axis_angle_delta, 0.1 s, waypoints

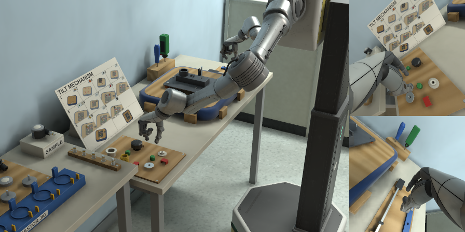R 515 -350 99, 1 1 -100, 100 1 1, 8, tips 17 34 123, 18 68 124, 7 47 80, -11 43 71. L 447 573 100, 0 0 -100, -100 -1 0, 15, tips 15 -29 134, 16 -72 135, 7 -47 80, -11 -43 71. Base. Camera -458 1999 1116, 43 -77 -48, -87 -49 0

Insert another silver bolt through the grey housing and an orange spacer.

right position: 0.5 -4.9 -1.9; rotation: 0.41 -0.91 0.01 4.4; gripper: 0.8; thumb: 0.0 0.0 0.0; index: 0.0 0.0 0.0; middle: 0.0 0.0 0.0; ring: 0.0 0.0 0.0
left position: 0.0 0.0 0.0; rotation: -0.25 -0.96 -0.09 0.4; gripper: 1.5; thumb: 0.0 0.0 0.0; index: 0.0 0.0 0.0; middle: -0.1 0.0 0.0; ring: 0.0 0.0 0.0
base: 0.0 0.0 0.0
